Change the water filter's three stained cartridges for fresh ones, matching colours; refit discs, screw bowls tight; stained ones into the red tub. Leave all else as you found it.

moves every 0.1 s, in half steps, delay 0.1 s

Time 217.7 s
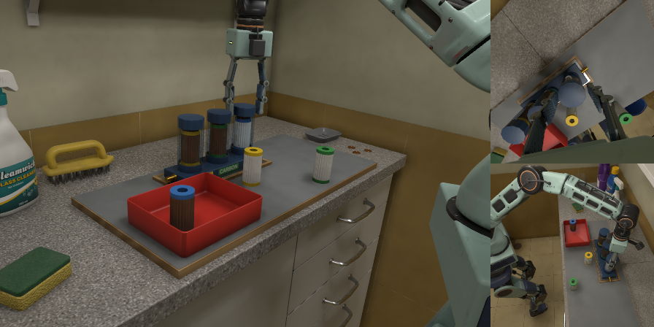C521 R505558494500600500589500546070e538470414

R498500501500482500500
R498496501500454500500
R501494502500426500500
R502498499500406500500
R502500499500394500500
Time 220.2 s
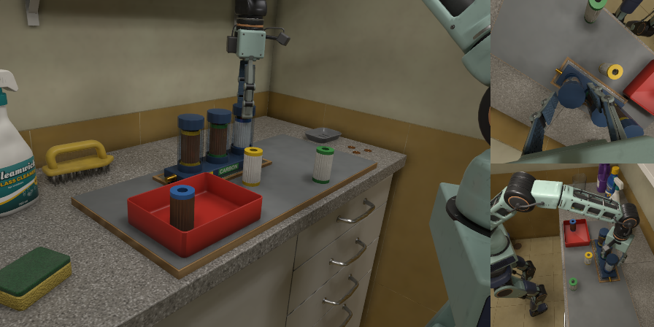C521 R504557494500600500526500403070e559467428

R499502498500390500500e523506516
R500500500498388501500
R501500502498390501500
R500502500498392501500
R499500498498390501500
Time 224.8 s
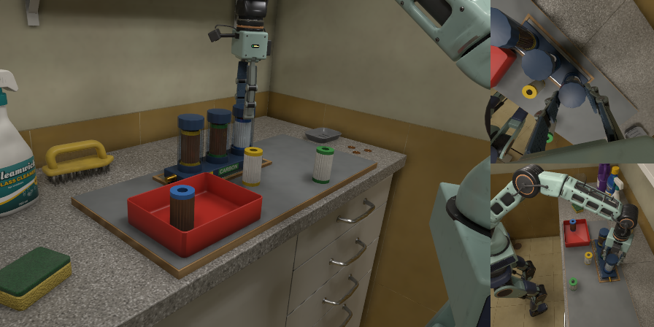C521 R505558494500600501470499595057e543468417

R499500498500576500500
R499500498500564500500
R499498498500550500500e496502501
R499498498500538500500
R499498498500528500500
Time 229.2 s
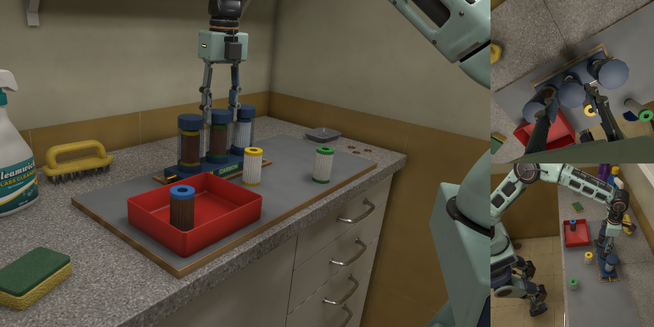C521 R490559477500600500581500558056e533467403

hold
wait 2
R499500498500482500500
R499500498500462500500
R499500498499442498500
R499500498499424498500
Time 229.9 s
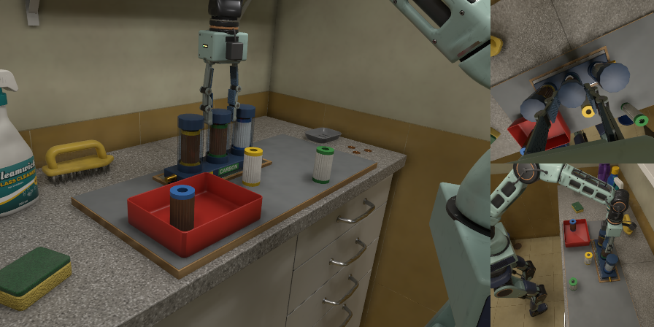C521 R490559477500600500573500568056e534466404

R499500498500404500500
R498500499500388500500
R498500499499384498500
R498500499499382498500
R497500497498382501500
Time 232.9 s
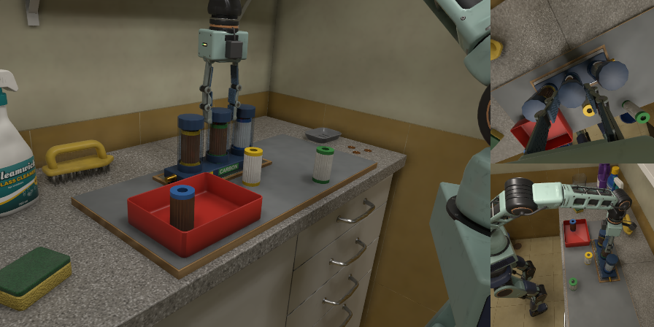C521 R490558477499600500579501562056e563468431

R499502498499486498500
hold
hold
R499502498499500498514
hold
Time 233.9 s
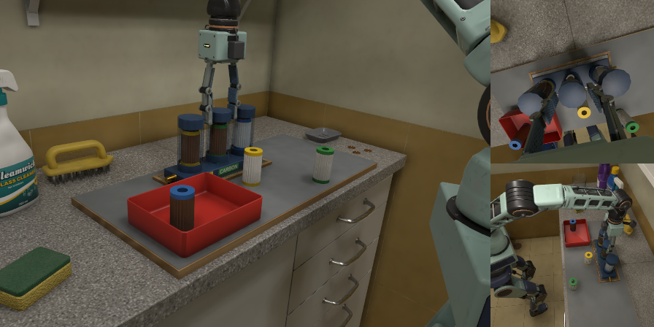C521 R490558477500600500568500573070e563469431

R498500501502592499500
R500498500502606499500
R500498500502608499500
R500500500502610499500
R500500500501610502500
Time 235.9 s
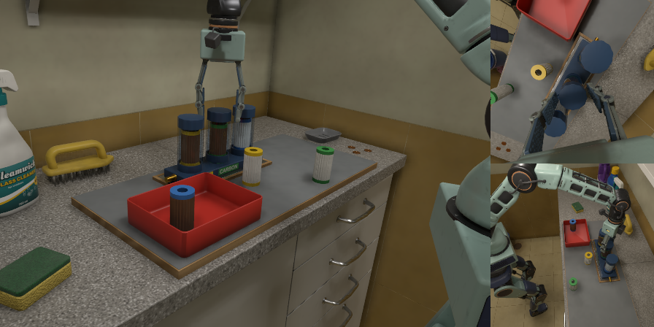C521 R490558477500600500400500505070e545463413

R500500500501608502500
R500500500502610499500
R499500498500610500500
R500500500500610500500
R501500502500610500500
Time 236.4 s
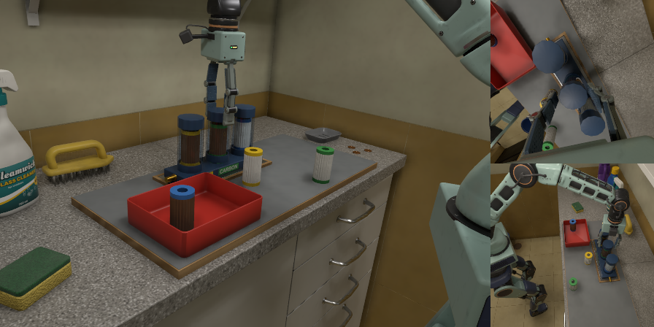C521 R490558477500600500454500589070e540464408

R498500501502608499500
R498500501502610499500
R499500498500604500500
R500500500500588500500
R500500500500566500500
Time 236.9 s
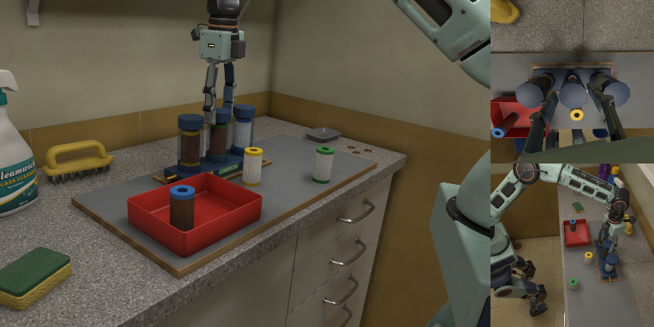C521 R490558477500600500552500585070e534466404

R500500500500542500500
R500500500500524500500
R500500500500512500500
R500500500500504500477
R500500500500502500500
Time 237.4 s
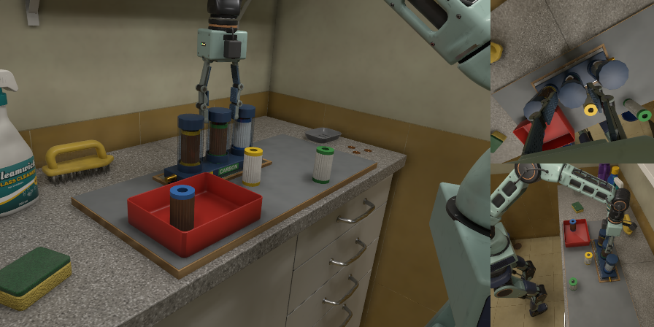C521 R490558477500600500581500559070e532467403

hold
hold
hold
hold
R499500498500484500500
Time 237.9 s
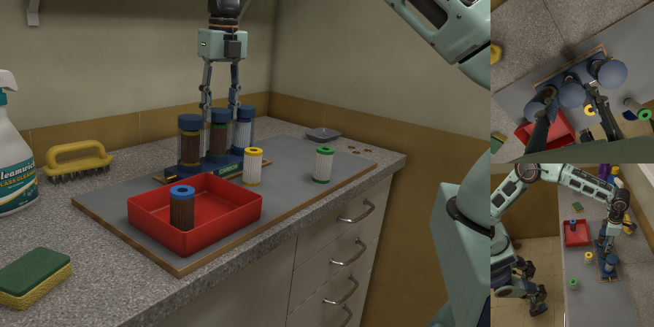C521 R490558477500600500581500558057e532467403

R499500498500458500500
R499500498500430500500
R499500498500404500500
R499500498500390500500
R499500498500386500500
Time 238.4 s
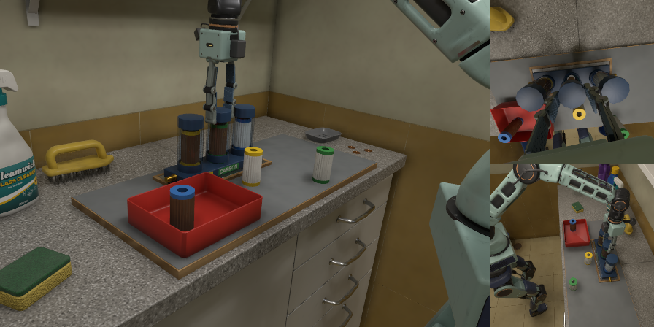C521 R490558477500600500544500590057e535466404

R499500496498386499500
R499500496498386499500
R499500496498386501500
R499502496498384499500e525494522
R499502496498384499500
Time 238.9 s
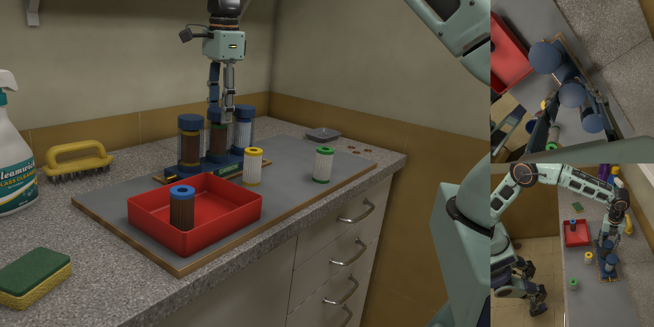C521 R490558478500600501451499587057e540464408

R501502496496386499500
R500502494496386499500
R500502494497384497500
R500502494497386497500
R502502493497386497500
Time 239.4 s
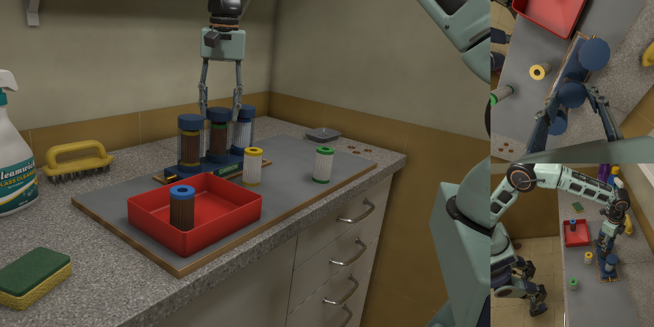C521 R490557478499600501401499487057e546462413

R503502495499384496500
R503502495499386496500
R503502495499386496500
R503502495499386496500
R503502495499386498500
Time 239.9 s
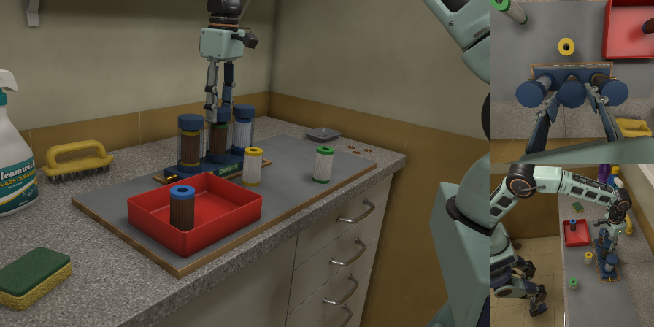C521 R489557478499600500454499411057e551463418

R505502495499384498500
R505502496499386498500
R503502497499384498500
R503502497499384498500
R503502497498384499500
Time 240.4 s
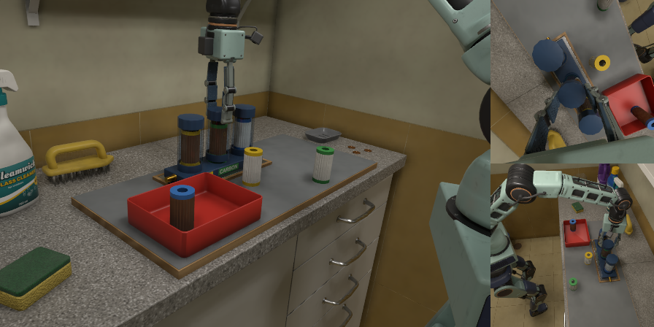C521 R489557477500600500556500417057e555464423

R504502499498386499500e521512525
R504500499498386499500
R502498499498384499500
R502496499498386499500
R502496499499398498500
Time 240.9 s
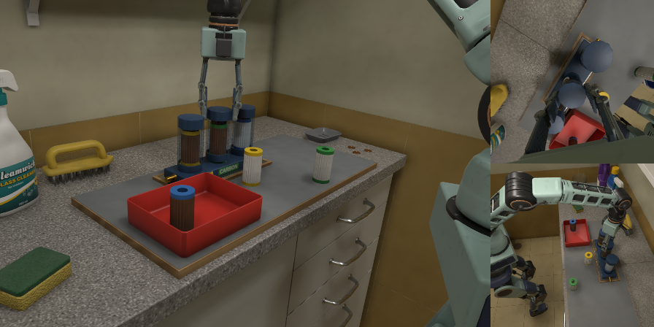C521 R490557477499600500598501522057e561466428

R499494498499416498500
R499498498499444498500
R500500500500476500500
hold
hold
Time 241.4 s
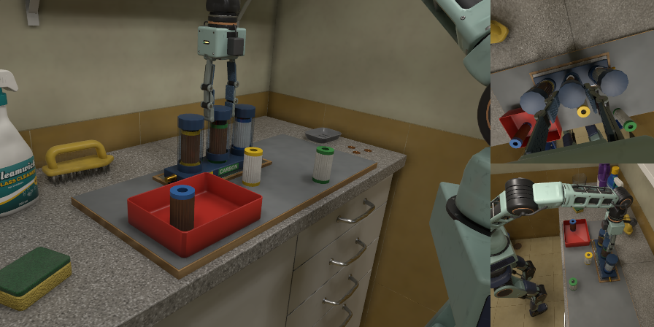C521 R490556477500600501564499577057e563468431

hold
R500474500
R500444500
R500418500
R500402500
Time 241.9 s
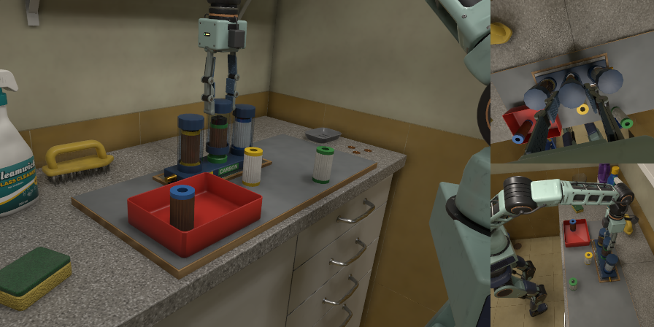C521 R490550477500600501564500577057e563466429

R498394501
R502400499500504500500
R522418498500514500500
R546444500499524498500
R571478501500534500500
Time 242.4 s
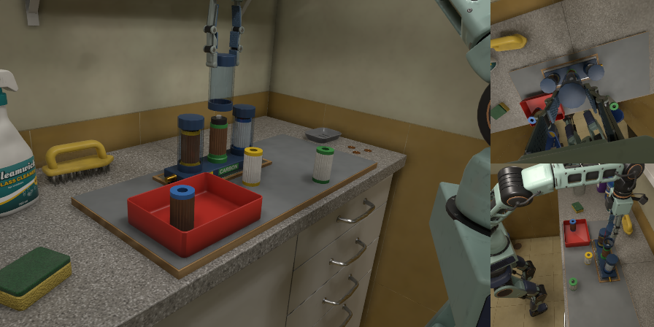C521 R491526477500600501566500575057e563461424

R585510501498540501500
R592528502498546501500e566464478
R585538501500552500500e556470476
R568560500499554498500e536478482
R549580499499554498500
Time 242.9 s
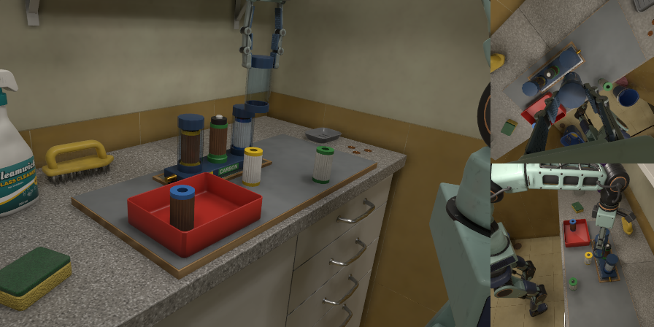C521 R514527477499600500591500541057e579451418

R540596502499554498500
R540596502500552500500
R542596501500548500500
R539590500502538499500
R525574499502524499500
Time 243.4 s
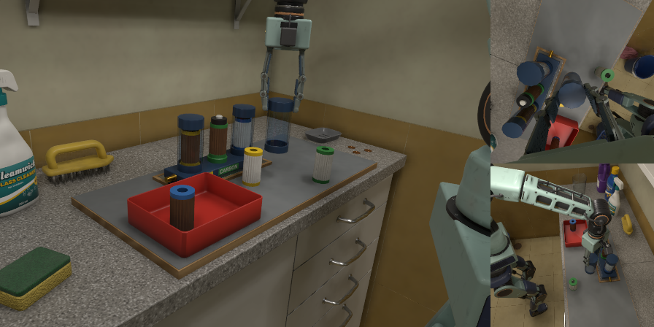C521 R526552478500600499600500492057e582450418

R508552500500512500500
R500530500
R500516500
hold
R499502498500500500515
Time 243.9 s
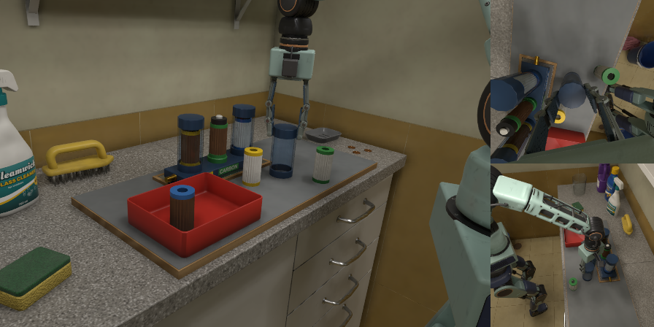C521 R529565478500600500598500480057e581453421

hold
hold
hold
hold
hold
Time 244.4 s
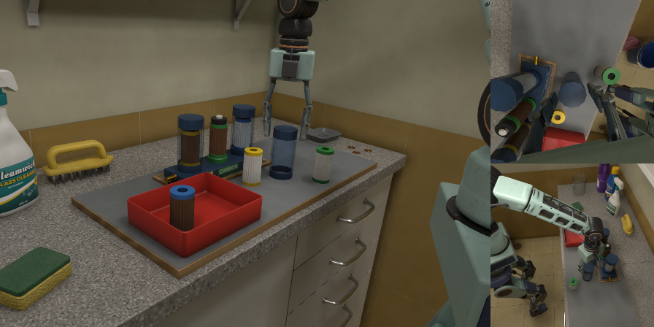C521 R529565477500600500598500480072e581453421

R500476500
R496450501500500500484
R485434500502506499500
R469436500500514500500
R438452500500524500500
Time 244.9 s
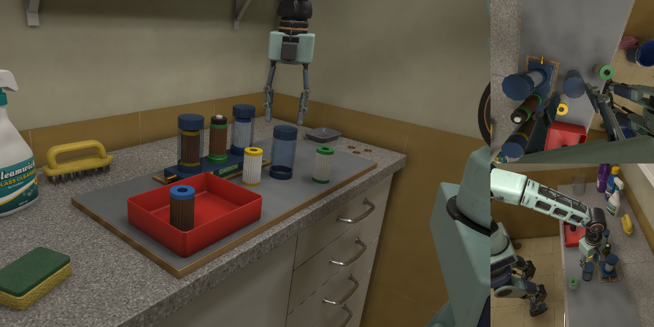C521 R527554477500600500597500477056e581450418

R413470501500532500500
R400478498499536498500
R398480499500538500500
R404490499502536499500
R415502500502530499500
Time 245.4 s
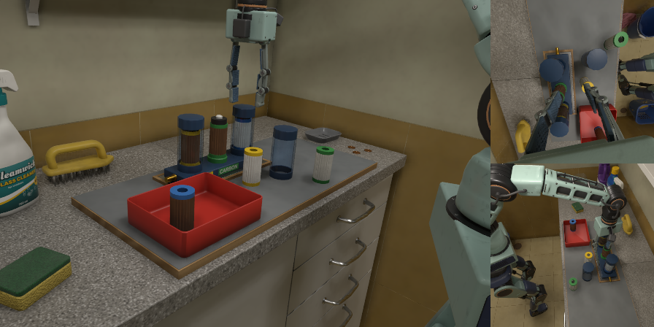C521 R502546477500600500585500447056e568455420

R438528500501522502500
R461552500501516502500
R482552501501510502500
R494540500502504501475
R502522499
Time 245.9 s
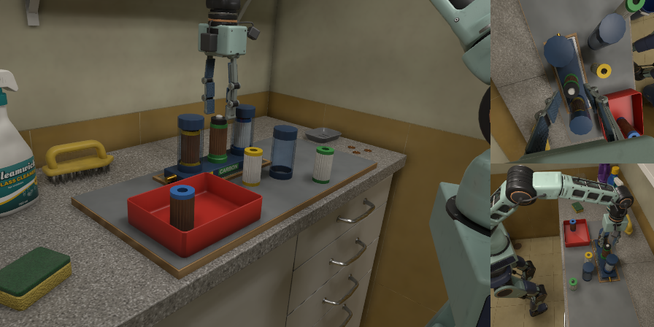C521 R490556477500600499575499434056e556464424

R502508499
hold
hold
hold
R502500499498500501493
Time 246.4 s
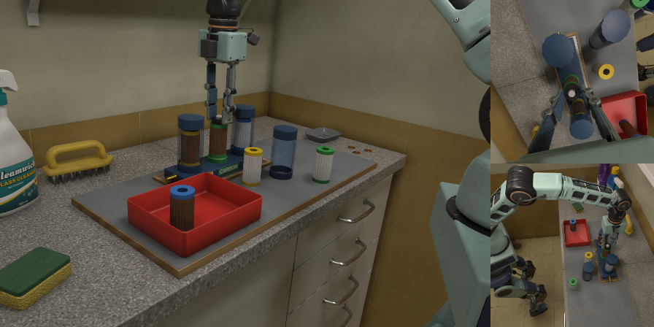C521 R490558477500600501575500434037e556464424

R502500499498500501504
hold
hold
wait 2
R502474499
R503450497
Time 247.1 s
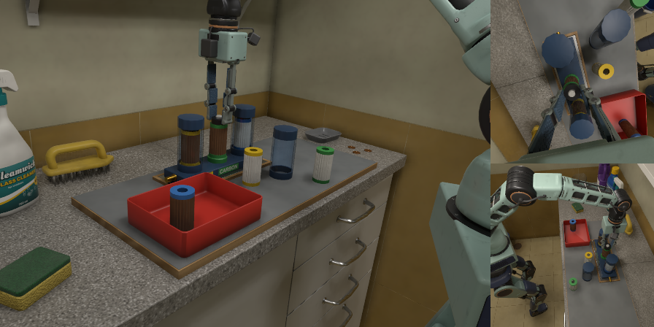C521 R490558477499600500575500434037e556464424

R510436483
R516442469
R526468451e533458468
R533502439e537458467
R536536436
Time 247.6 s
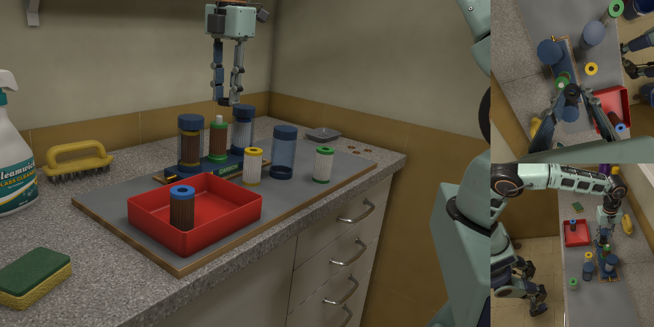C521 R494545469500600500575501434037e561456418

R536558434
R536574436
R534580441
R531580446
R526582451
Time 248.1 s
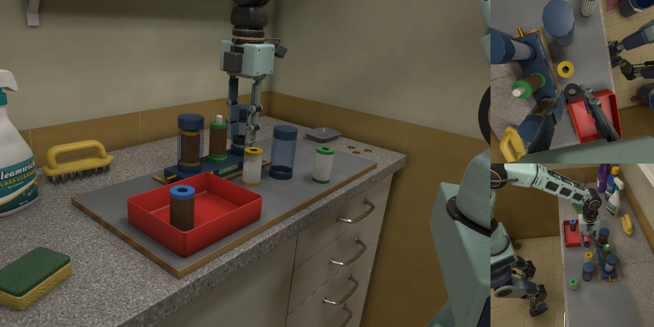C521 R503561453500600500575500434037e567449410

R516586469
R506588490
R501576502
R498554501
R500530500502500499500
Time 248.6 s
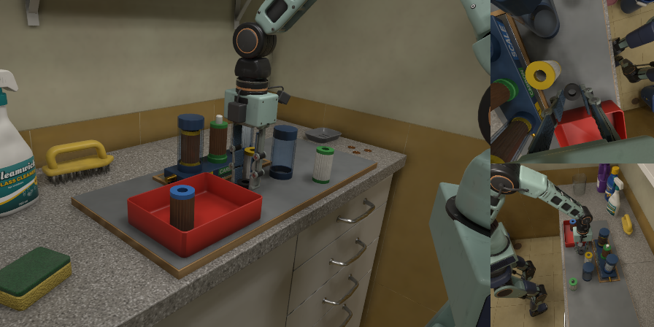C521 R507586447500600499575500434037e563454415

R500514500
R500506500
R502504499500500500517
hold
hold
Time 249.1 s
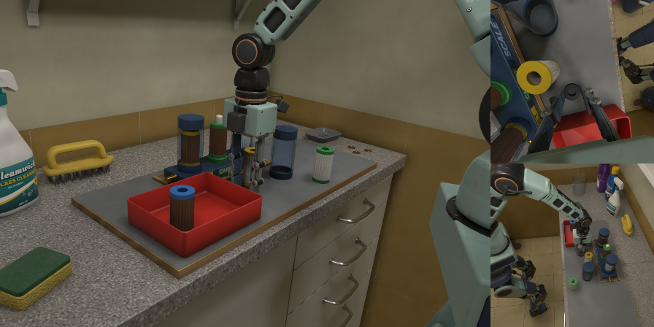C521 R507589446500600500575500434043e560456417

R500500500
hold
hold
R500476500
R499450502500500500508
R493426512
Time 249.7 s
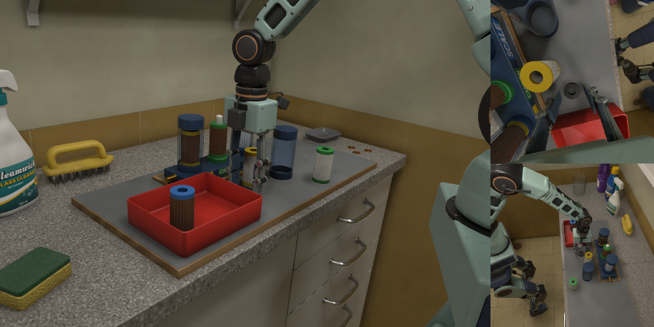C521 R507585447500600500575500434054e561455416

R486414525
R483406529
R481406530
R482412532
R480424539
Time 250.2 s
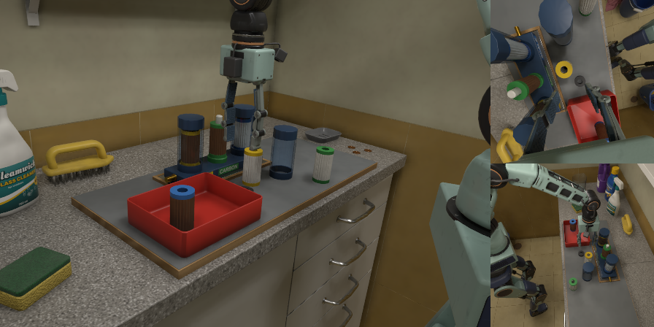C521 R503561453500600500575500434062e567449410

R470436556
R461450569
R459466571
R463484568
R468516558
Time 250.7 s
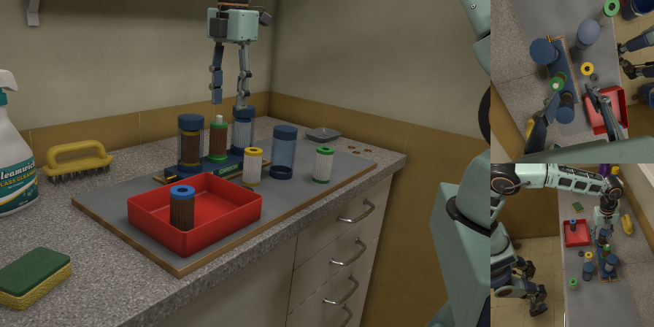C521 R494546470500600500575500434062e562454416

R475546544
R486568525
R496576507
R502566499
R500544500
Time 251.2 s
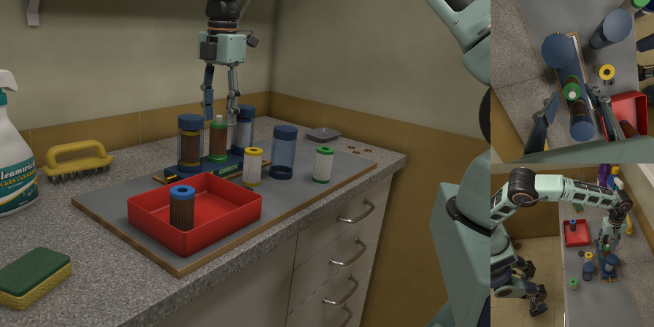C521 R490559477501600499575499434062e555466425

R500522500
hold
hold
R500498500500500500474
hold
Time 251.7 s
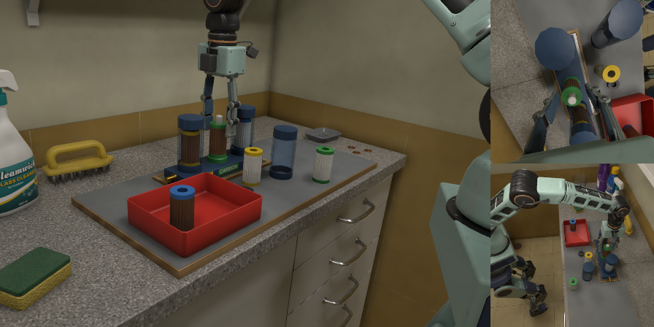C521 R490565477500600500575500434062e555467425

hold
hold
hold
hold
R500500500500500500494
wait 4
R500476500e508494500
R500450500
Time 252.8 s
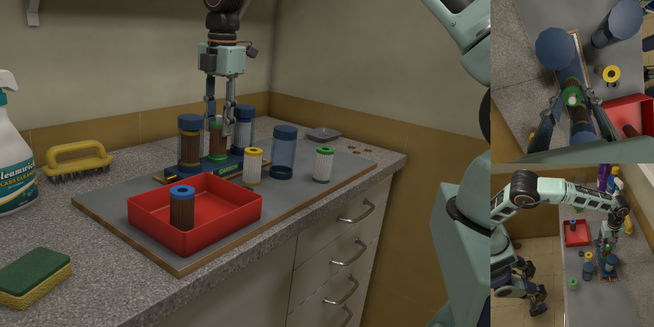C521 R490565477500600500575500434041e555467426

R500424500
R499412498
R500402500
R499406498
R495420483500498500500
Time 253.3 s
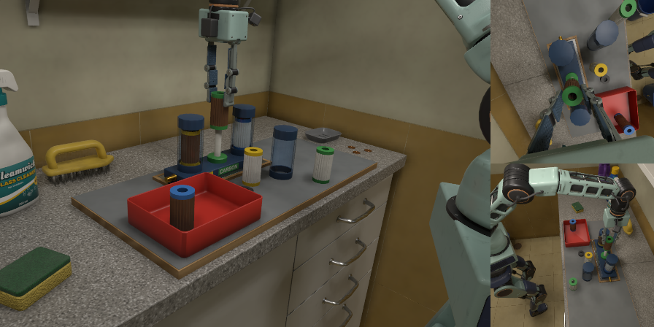C521 R490545477500600500575500434041e557462422

R494440462500496500500
R492468440500494500500
R488494425500494500500
R484512413499492498500
R485518407498492499500
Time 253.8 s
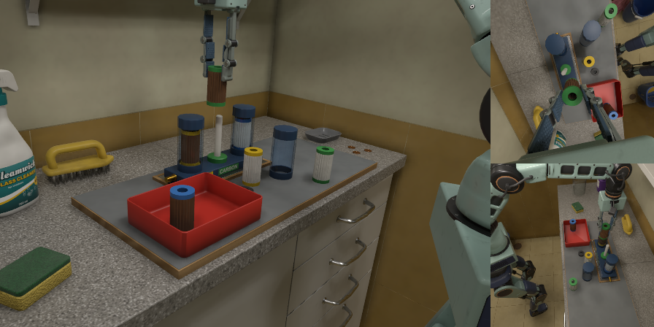C521 R488532465500600501578501437041e559454414

R486524404498492501500
R488530410498490501500
R486542412498490501500
R486552417500490500500
R486556419500490500500
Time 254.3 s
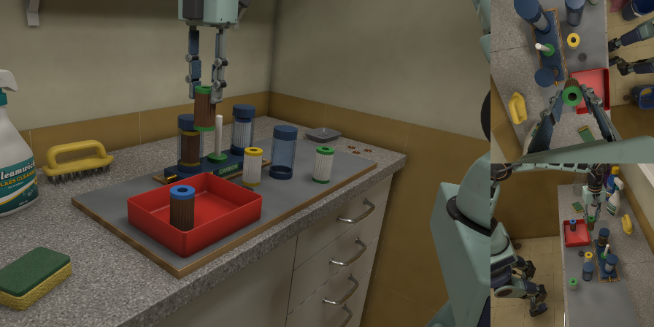C521 R484538442500600500582500443041e561448404

R487556421500492500500e491500490
R488554427498494501500
R489552439498494501500
R493546460
R498538484500498500500
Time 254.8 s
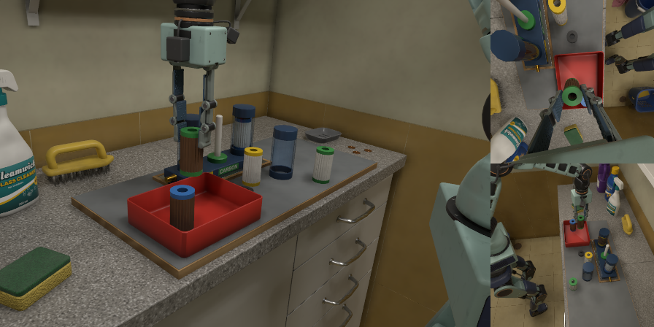C521 R480555419500600500587500450041e558447400

R499520498
R500506500
hold
hold
R500514500
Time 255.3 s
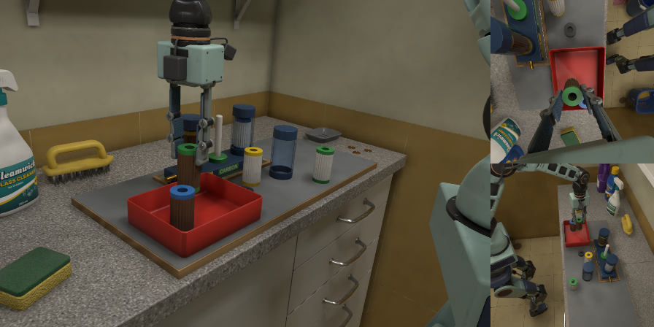C521 R480560417500600500587500451041e556449401

R500532500
R500544500
R500546500
R502542499
R501532502
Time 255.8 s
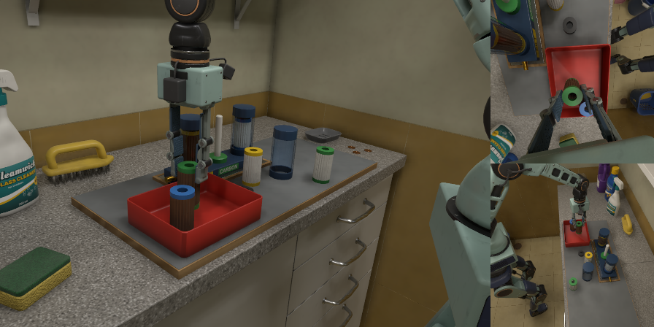C521 R480570417500600500587500451041e553451403

R501520502
R500512500
R500506500
R500504500500500500517
hold
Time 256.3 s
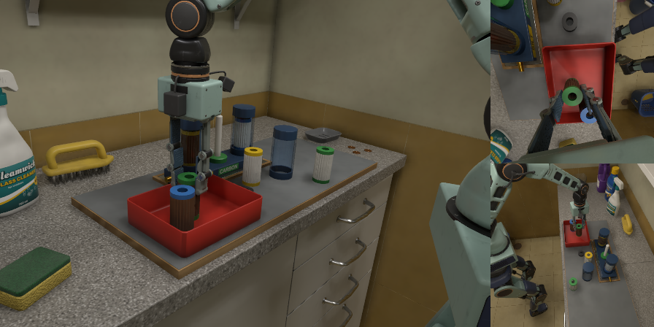C521 R480575417500600500587500451041e550453405

hold
hold
hold
hold
R500474500
R502448501500500500504
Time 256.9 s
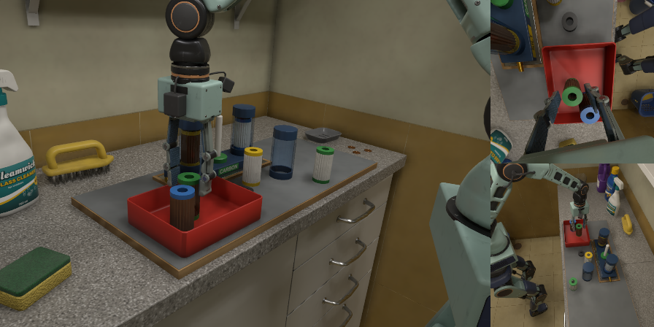C521 R480575417500600500587500451058e550454405

R510434508500502500500
R523436516500504500500
R544454533500506500500
R566476550500508500500
R579492561499510498500
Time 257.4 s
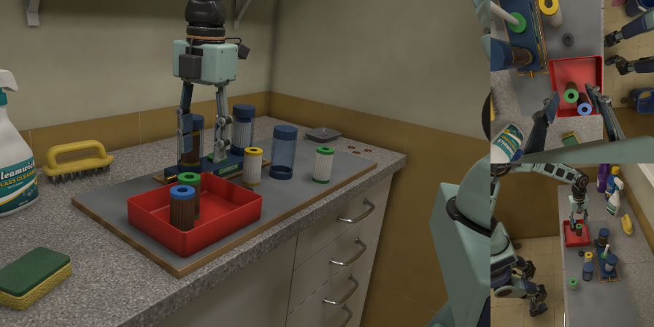C521 R487560423500600500585500448062e560447400

R581496563499510498500
R584496564500512500500
R584496564500512500500
R584496564499512498500
R584496564499514498500
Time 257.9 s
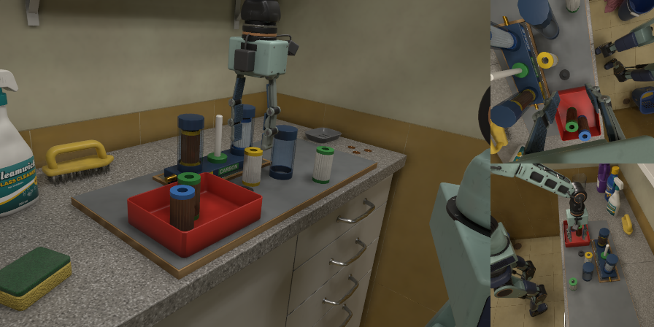C521 R510558440500600500579500439062e572442400

R583496562500514500500
R584494564500512500500
R584494566499512498500
R582496565499512498500
R581498563502512499500
